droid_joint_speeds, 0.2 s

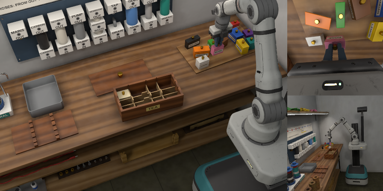R joints 97 30 103 0 48 -9, -5 -526 137, 0 0 -100, -100 -5 0, 14. Torso joints 442. Base. Camera 822 656 1463, -20 -59 -78, -93 36 -3

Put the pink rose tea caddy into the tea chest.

[-0.20, -0.30, -0.02, 0.00, 0.32, 0.20, 0.94, -0.001, 0.000, 0.000, 0.00]
